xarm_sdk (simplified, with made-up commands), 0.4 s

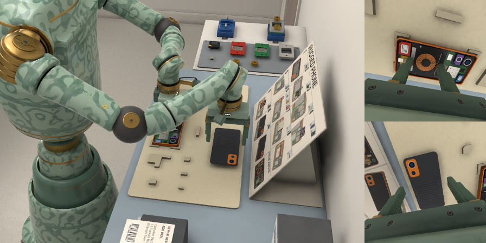R 577 -125 62, 0 0 -100, -100 0 0, 92. L 391 -23 27, 0 0 -100, 0 -100 0, 54. Base. Camera 612 -1141 924, -12 77 -62, 99 16 0
right.set_servo_cartesian([576.8, -124.7, 62.4, 179.9, 0.2, -89.8])
right.set_gripper_position(708)
left.set_servo_cartesian([391.4, -22.7, 26.9, -180.0, 0.2, 0.1])
left.set_gripper_position(419)
base.move(0.0, 0.0, 0.0)

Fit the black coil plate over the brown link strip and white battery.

right.set_servo_cartesian([576.8, -124.7, 62.3, 179.8, 0.2, -89.8])
left.set_servo_cartesian([391.8, -22.7, 30.3, -179.7, -0.2, 0.1])
left.set_gripper_position(109)
base.move(0.0, -0.1, 0.0)
